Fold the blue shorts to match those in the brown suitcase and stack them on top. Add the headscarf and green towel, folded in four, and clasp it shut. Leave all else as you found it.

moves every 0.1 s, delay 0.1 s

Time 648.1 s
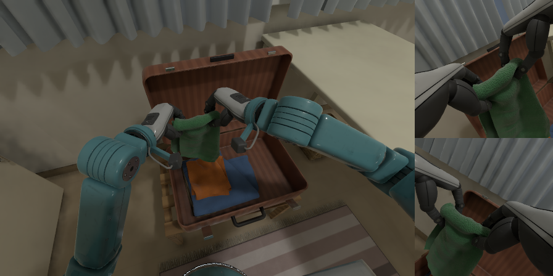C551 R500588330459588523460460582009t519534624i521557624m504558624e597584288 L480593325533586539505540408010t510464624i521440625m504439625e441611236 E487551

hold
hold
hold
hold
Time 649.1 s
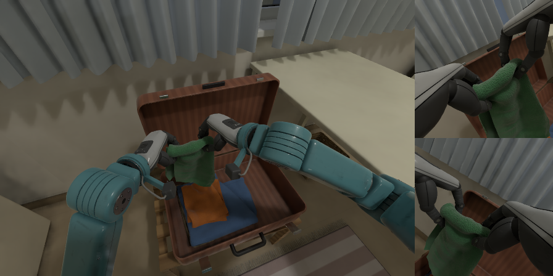C547 R498589329458588522458460582009t519534624i521557624m504558624e592591286 L478594324532586539507540408010t510464624i521440625m504439625e441612234 E486547

R500500500501500500500e476529480 L500500500
Re473528479
Re473523481
hold
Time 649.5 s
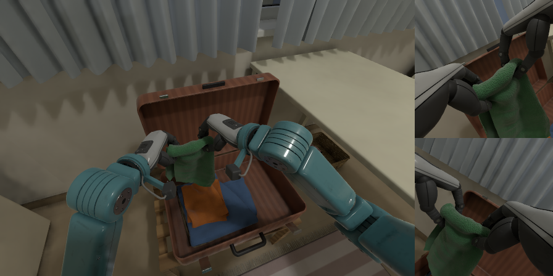C547 R498589329458588522458459581009t519534624i521557624m504558624e581603277 L478594324532586539507540408010t510464624i521440625m504439625e441612234 E486547

Re494504496
hold
hold
hold
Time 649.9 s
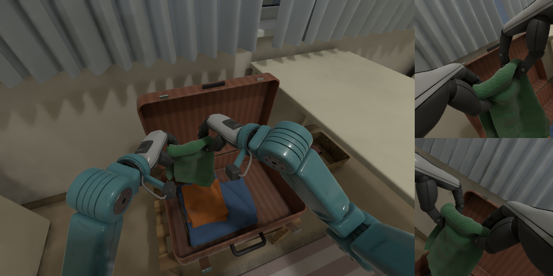C547 R498589329458588523458459581009t519534624i521557624m504558624e580604276 L478594324532586540507540408010t510464624i521440625m504439625e441612234 E486547

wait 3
R505506497499499499500 L505506497500499500500e496501496
R510512495499498499500 L509512493499498499500e491502493
R512515493499498500500 L511514491499498499500e490502492
R511515493499498500500 L511515491499498499500e490501493
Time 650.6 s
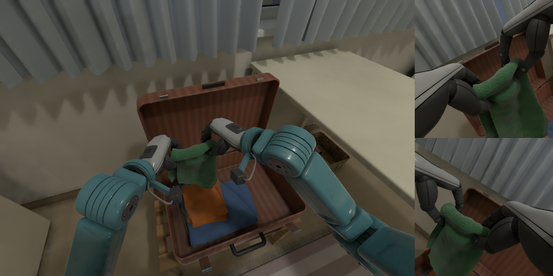C547 R501593327459589521456461581009t520534624i521557624m504558624e585604272 L481598322532586539509539408010t510464624i521440625m504439625e438613232 E486547

R511514493498498499500 L512515491499498500500e491501494
R511514494498498499500 L511514491499498500500e491500496
R511515493499498499500 L511514492498498499500e492500497
R511515493499498499500 L511515492498497499500e492499498
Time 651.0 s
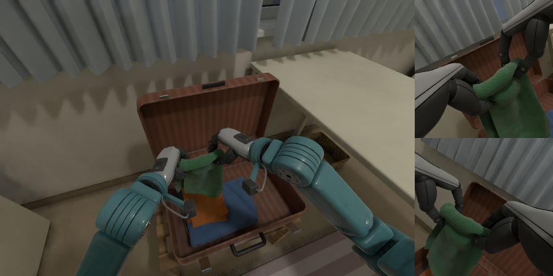C547 R506600324459589518454463581009t520534624i521557624m504558624e592604266 L486605318532587539512537408010t510464624i521440625m504439625e435613230 E486547

R512515493498498499500 L511515491e493499498
R511515493498498499500 L511515491499498499500e494500498
R509515492 L509515490498499499500e497501494
R507515491499499500500 L506515490e500502490
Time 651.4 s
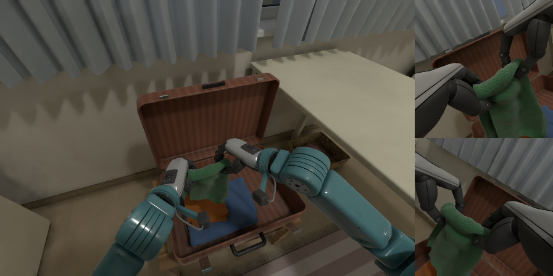C547 R510605322460590515452465580009t519534624i521557624m504557624e597602261 L490610315531587538515535408010t510464624i521440625m504439625e432613229 E486547

R505516489498499499500 L505516489498500499500e501503487
R505517489498500499500 L505517489e501503487
R505516489498500499500 L504516489498500500500e500502487
R505516489498500499500 L504516488498500500500e500501487
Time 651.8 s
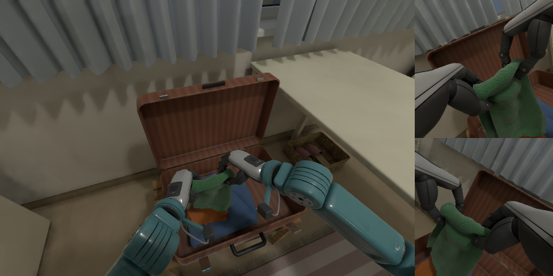C547 R513612317460591513451467581009t519533624i521557624m504557624e601602255 L492617310532588536515533407010t510465624i521440625m504439625e432614224 E486547

R504516489498500499500 L504516489498499499500
R504516489498500499500 L505517489498500499500
R505516489498500499500 L505516489498500499500
R505517490498500500500 L504516489
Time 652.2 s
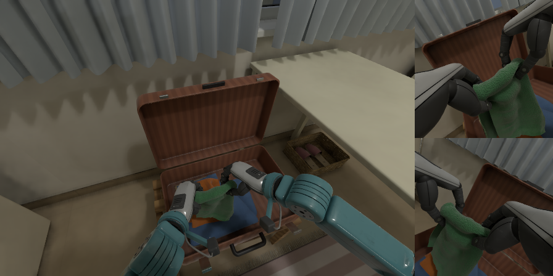C547 R515620312461592510451470582009t519533625i521556624m504557624e604601247 L495625305533588533515530406010t510465624i521440625m504439625e433615217 E486547

R504518492498500500500 L503518492498500499500
R502519494497500499500 L502519495497500499500
R501520496 L501520496
R501519497498499499500 L501518497498500500500
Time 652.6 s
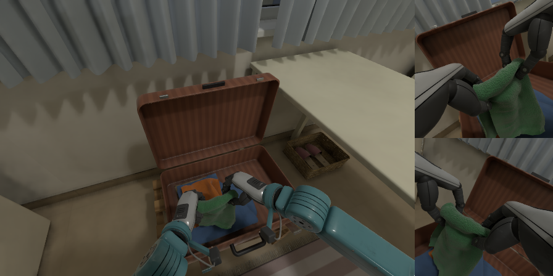C547 R516627309462592507451473583009t519533625i521556624m504557624e605601243 L496632302534589531515527405010t510465624i521440625m504439625e433615214 E486547

R501511498 L500511498
hold
R500500500
L500500500
hold
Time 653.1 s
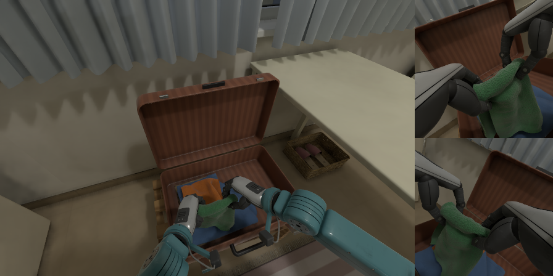C547 R516631308462592506450474583009t519533625i521556624m504557624e605601242 L496636301534589530515526405010t510465624i521440625m504439625e433615212 E486547

hold
hold
hold
hold
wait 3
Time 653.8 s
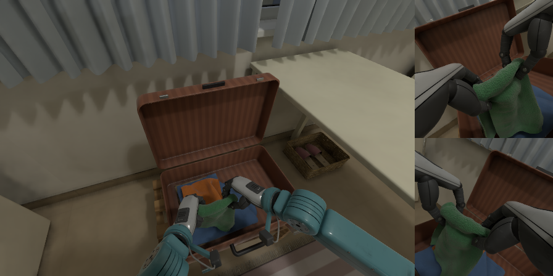C547 R516631308462592506450474583009t519533625i521556624m504557624e605601242 L496636301534589530515526405010t510465624i521440625m504439625e433615212 E486547

R500501500 L500501500
R500505502499501500500 L499505501499500499500e496500503
R499510504498501499500 L498510503498500499500e496499505
R497511507497500499500 L497510506497500499500
R497509509497500499500 L497508509497499499500
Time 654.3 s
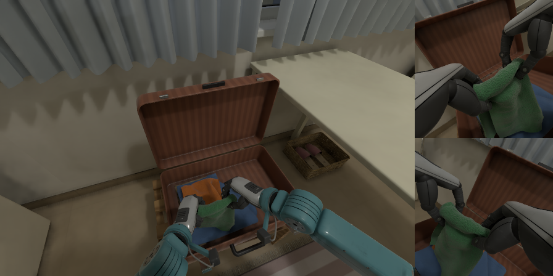C547 R515635310463593504450477584009t519533625i521556624m504557624e603602244 L495640303535590527515523404010t510465624i521440625m504439625e432615214 E486547

R497507511497500499500 L497507510497499499500
R497506512497500499500 L496507510497500498500
R496506512497500499500 L496506511497500498500
R496507511497500499500 L496507511497500499500
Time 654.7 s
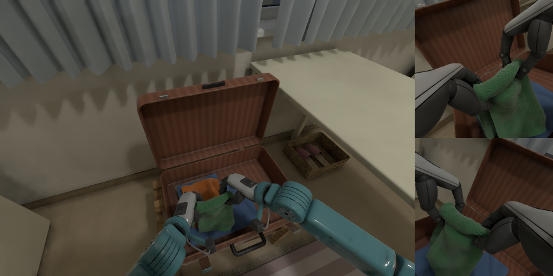C547 R514638314464593500450481585009t519533625i521556624m504557624e600603249 L494643307537590524516519403010t510465624i521440625m504439625e431615218 E486547

R497507511497500499500 L497507511497500499500
R497507511497500499500 L496507511497500499500
R496507511497500499500 L496507510497500499500
R497508512497500499500 L497507510497500499500
